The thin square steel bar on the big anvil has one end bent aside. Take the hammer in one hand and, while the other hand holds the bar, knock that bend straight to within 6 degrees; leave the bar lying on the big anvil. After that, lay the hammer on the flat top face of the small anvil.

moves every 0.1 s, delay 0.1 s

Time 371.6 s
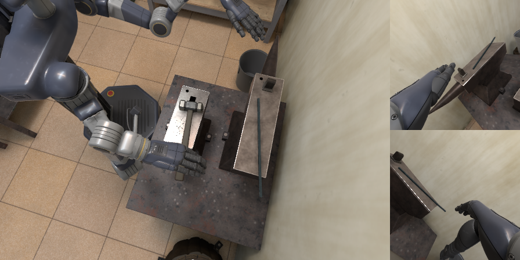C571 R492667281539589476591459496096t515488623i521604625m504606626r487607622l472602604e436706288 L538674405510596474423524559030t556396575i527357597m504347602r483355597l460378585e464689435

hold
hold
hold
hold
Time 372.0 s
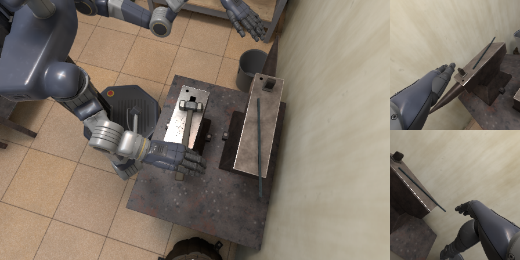C571 R492667281539589476591459496096t515488623i521604625m504606626r487607622l472602603e436706288 L538674405510596474423524559030t556396575i527357597m504347602r483355597l460378585e464689435

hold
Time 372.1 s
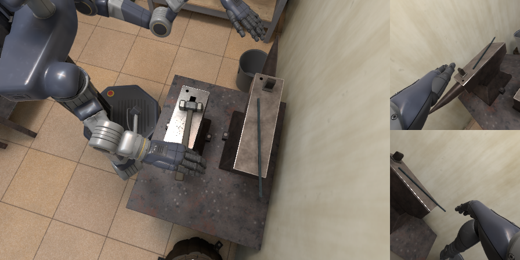C571 R492667281539589476591459496096t515488623i521604625m504606626r487607622l472602603e436706288 L538674405510596474423524559030t556396575i527357597m504347602r483355597l460378585e464689435

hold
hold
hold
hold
Rl500502499
done
